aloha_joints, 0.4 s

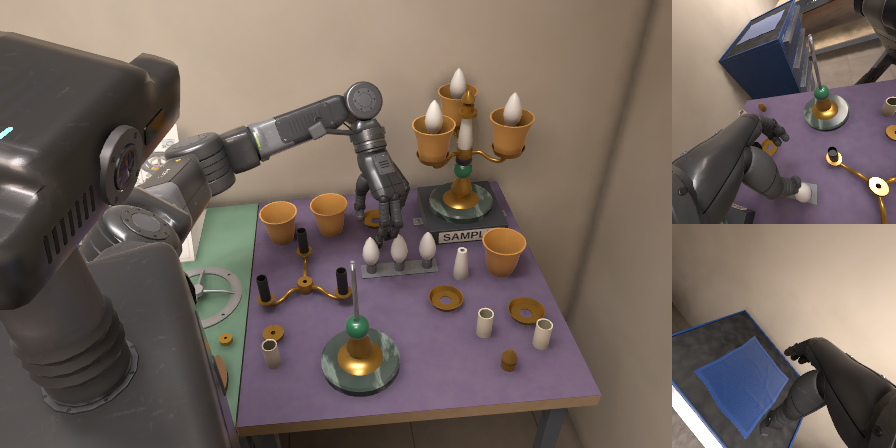R joints 18 108 19 87 107 -90 4, 339 -518 510, 0 0 -100, 100 0 0, 96, tips 15 -12 123, 21 106 124, 4 106 125, -13 107 122, -28 104 102. L joints 50 66 -41 74 108 -97 -70, 400 434 162, -20 1 -98, -21 98 5, 55, tips 15 -12 124, 24 -82 126, 6 -82 125, -10 -40 66, -21 -39 59. Torso joints 378. Base. Camera 91 -308 811, 24 74 -62, 93 -37 -8
[0.873, 1.153, -0.713, 1.283, 1.885, -1.700, -1.219, 0.58, 0.015, -0.012, 0.124, 0.024, -0.082, 0.126, 0.006, -0.082, 0.125, -0.010, -0.040, 0.066, -0.021, -0.039, 0.059, 0.313, 1.889, 0.336, 1.527, 1.872, -1.566, 0.062, 1.00, 0.015, -0.012, 0.123, 0.021, 0.106, 0.124, 0.004, 0.106, 0.125, -0.013, 0.107, 0.122, -0.028, 0.104, 0.102, 0.378, 0.000, 0.000, 0.000]

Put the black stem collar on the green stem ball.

[0.821, 1.165, -0.654, 1.037, 1.841, -1.514, -1.309, 0.57, 0.015, -0.012, 0.124, 0.024, -0.082, 0.126, 0.006, -0.082, 0.125, -0.010, -0.040, 0.066, -0.021, -0.039, 0.058, 0.313, 1.890, 0.336, 1.527, 1.872, -1.566, 0.062, 1.00, 0.015, -0.012, 0.123, 0.021, 0.106, 0.124, 0.004, 0.106, 0.125, -0.013, 0.107, 0.122, -0.028, 0.104, 0.102, 0.378, 0.000, 0.000, 0.000]
